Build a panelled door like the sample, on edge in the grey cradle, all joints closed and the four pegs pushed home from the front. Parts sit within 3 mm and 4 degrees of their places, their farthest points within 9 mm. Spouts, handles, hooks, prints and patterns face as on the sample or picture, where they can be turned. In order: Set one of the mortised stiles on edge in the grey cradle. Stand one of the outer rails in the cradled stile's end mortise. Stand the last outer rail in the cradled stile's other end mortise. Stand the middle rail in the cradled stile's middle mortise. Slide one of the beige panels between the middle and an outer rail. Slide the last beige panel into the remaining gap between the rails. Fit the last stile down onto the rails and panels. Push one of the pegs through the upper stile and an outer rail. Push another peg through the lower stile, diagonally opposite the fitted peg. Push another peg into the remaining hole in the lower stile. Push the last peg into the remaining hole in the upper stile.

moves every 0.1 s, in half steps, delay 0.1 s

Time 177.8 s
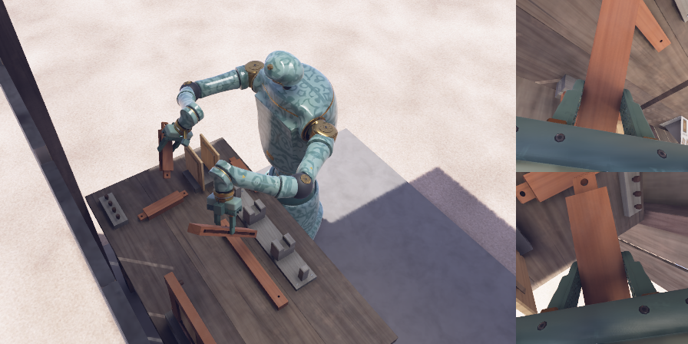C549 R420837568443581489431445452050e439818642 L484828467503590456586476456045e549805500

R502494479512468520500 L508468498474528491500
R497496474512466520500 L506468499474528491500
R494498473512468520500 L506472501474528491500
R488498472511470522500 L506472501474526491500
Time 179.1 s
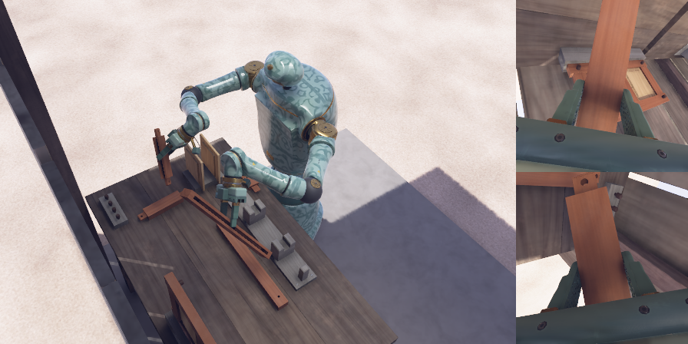C549 R418836558431568475471442424050e440822639 L486818466491570429563449442045e558807497

R496498493501492506500 L505478505474524491500
L506476507471526490500
L506478509473526489500
L504480509471526488500
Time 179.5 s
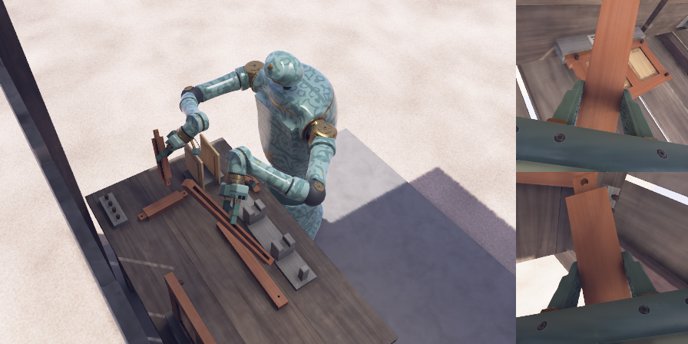C549 R417836557430566473475442422050e440823639 L487815467483558421551437442045e562810495

L504480509471526488500
L504482511471524488500
L505482513471524488500
L503484514471524488500
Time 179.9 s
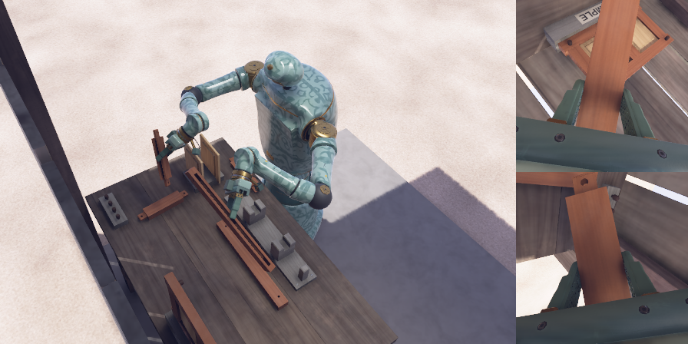C549 R417836557430566473475442422050e440823639 L487812469471543414535421449045e568813494

L501484514471524488500
L503486514471524488500
L503486514471524488500
L503486516471524488500
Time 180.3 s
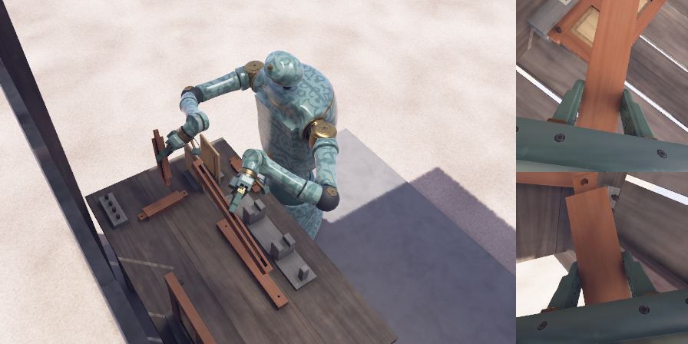C549 R417836557430566473475442422050e440823639 L487809472457525413517408465045e577814493

L501486516471522488500
L501486516471522488500
L501488516470522486500
L502490518470524486500
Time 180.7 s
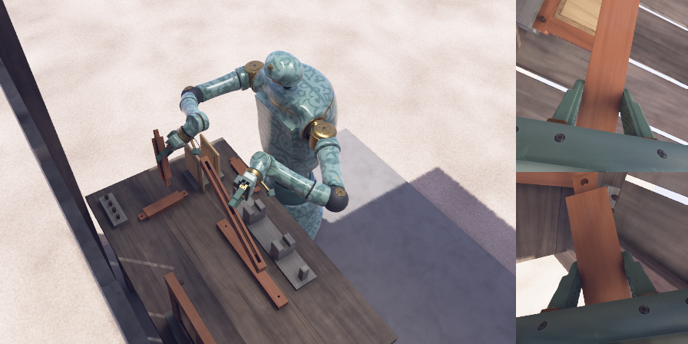C549 R417836557430566473475442422050e440823639 L487806475445513417506402481045e583815494

L500490518471524488500
L500490518471522488500
L502490518469522488500
L502492518469522488500
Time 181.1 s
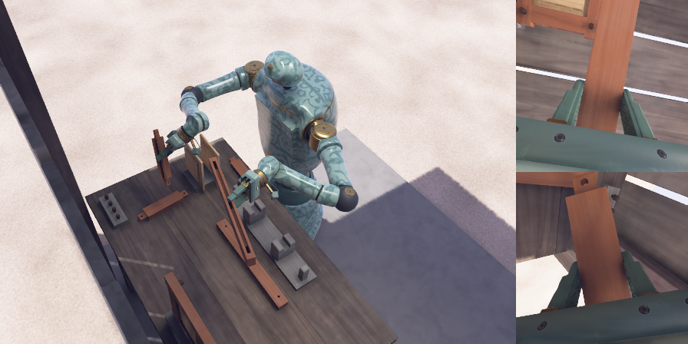C549 R417836557430566473475442422050e440823639 L487805478432501426495400503045e592815495

L500492518471522488500
L500492518470522486500
L500492518470524486500
L502494518471524488500
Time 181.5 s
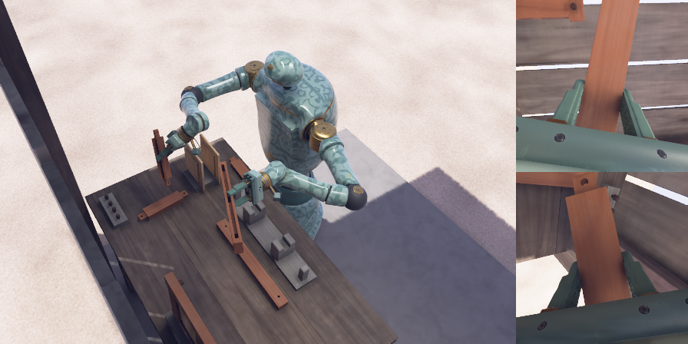C549 R417836557430566473475442422050e440823639 L487804482421493440488404527045e601815497

L502494518471524488500
L500494518471522488500
L500494518471522488500
L500494518473524487500
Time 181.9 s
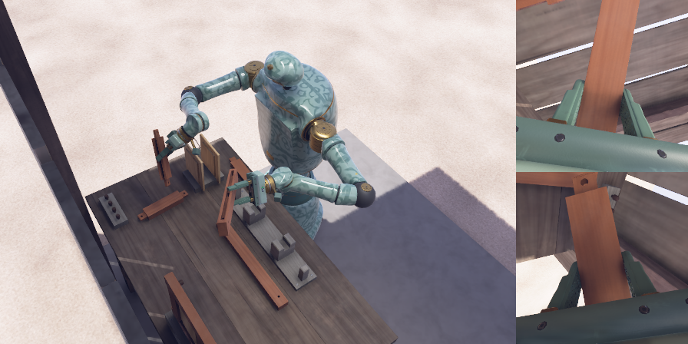C549 R417836557430566473475442422050e440823639 L487803486410489457486414549045e608815499

L501494514477520489500
L503496512482514492500
L502496508489508496500
hold
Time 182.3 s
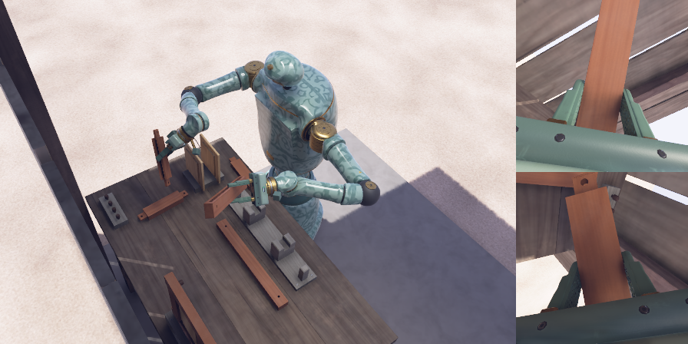C549 R417836557430566473475442422050e440823639 L487803489404491473488425565045e612814501

hold
hold
R502494502 L501494504
R502484502e504486501 L503484503498500500500e500488502
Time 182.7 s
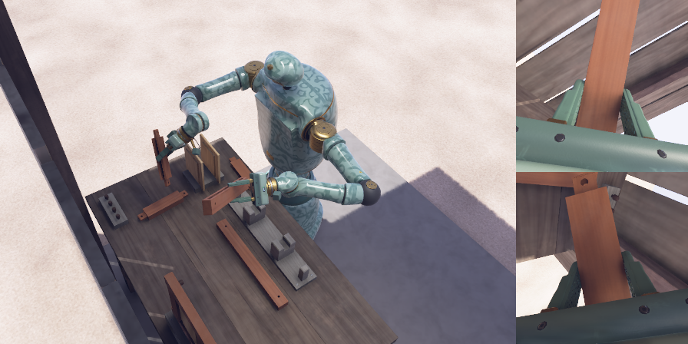C549 R417836557430566473475442422050e440823639 L487802489404491474489426567045e612814501

R503470503e509472502 L503468503e502476502
R503454503e513458503 L505454503e501466504
R503446503e515454503 L505446503e500462502
R502442502e515450503 L502442502e500460502
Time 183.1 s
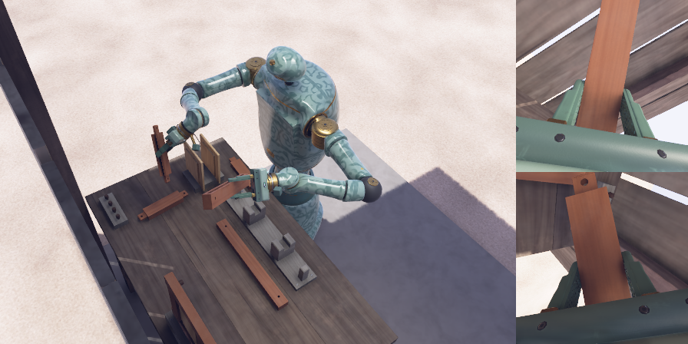C549 R417829557430566473475442422050e442818639 L487796490404491474489427567045e612810501

R502450502498500500500e513454503 L500446502e498462502
R502456502e513458503 L500454502e498464502
R500458502e513458503 L502456502e501464504
R500454502e515456501 L502454502e501462504
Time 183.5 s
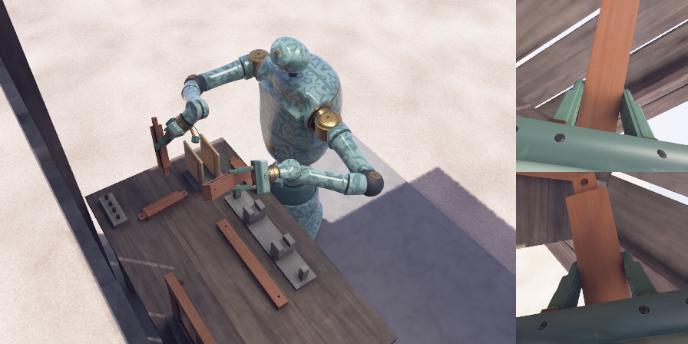C549 R417819557430566472475441423050e445808640 L487785490404491474489427567045e612802502

R502452502e515454501 L500452502e498460502
R502452502e515454501 L500452502e498458502
R500454502e513454501 L500452502e498460502
R500456502e513458501 L500454500e498462502
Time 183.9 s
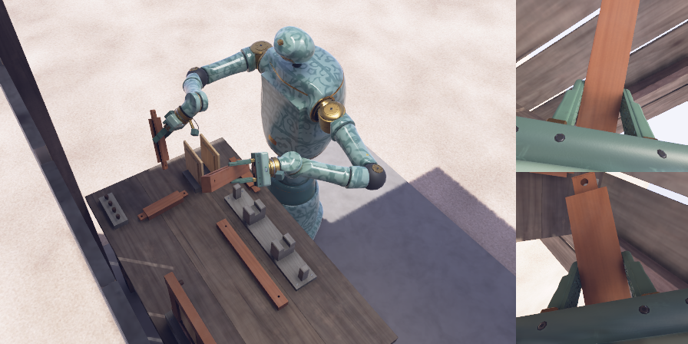C549 R417810557430566473475441423050e448798640 L487776490404491474489427567045e612794502

R500456502e512458499 L500454500e498462502
R500456502500500500500e512458499 L500456502e498462502
R500456502e512460497 L500456502e498464502
R500462502e512466497 L500462500e498466502
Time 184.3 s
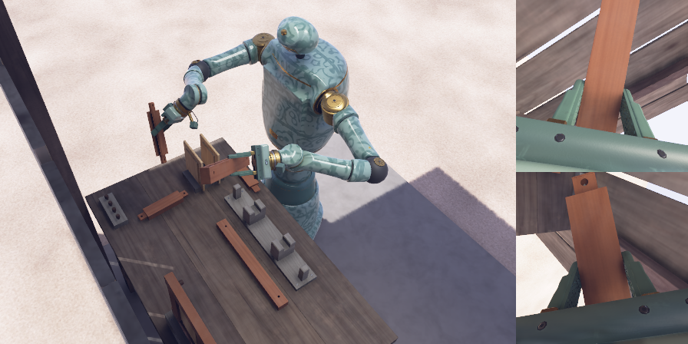C549 R417801557430566473475442423050e450790641 L487767490404491474489427567045e612785503

R500474500e512474499 L500472500e499470504
R500488500500500500500e510488498 L500484500e500486502
Re505500497 L500494502500502500500e498498500
hold
